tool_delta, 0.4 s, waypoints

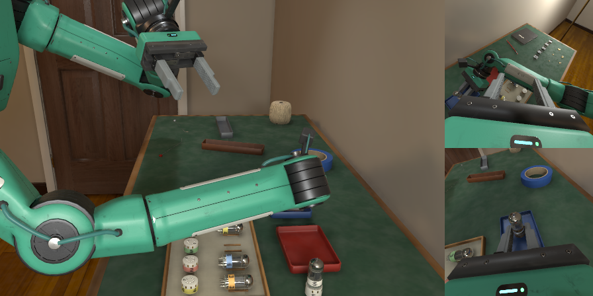R 144 388 758, 5 51 86, 100 1 -6, 24. L -43 145 646, 47 54 -69, -82 -2 -57, 60. Camera 425, 0 36 93, 100 -1 0

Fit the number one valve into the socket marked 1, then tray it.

R485498508500500500476 L500500500
